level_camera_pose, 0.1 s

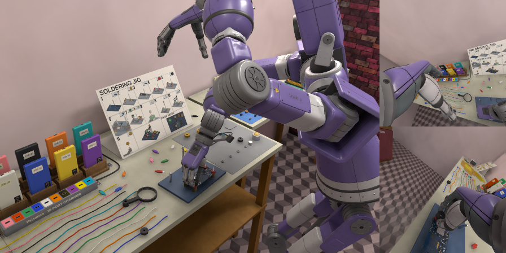R 39 820 981, 0 100 0, -65 0 -76, 17, tips 14 31 124, 23 64 125, 6 61 124, -10 42 56. L -7 336 948, 0 100 0, 98 0 -19, 96, tips 15 12 123, 21 -106 124, 4 -106 125, -13 -107 122. Base. Camera 877, 1 52 85, 100 -3 0
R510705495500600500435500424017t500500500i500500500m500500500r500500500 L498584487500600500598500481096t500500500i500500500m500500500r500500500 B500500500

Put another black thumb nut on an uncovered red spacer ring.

R510705495500600500435500424016t500499500i500501500m500501500r500499500
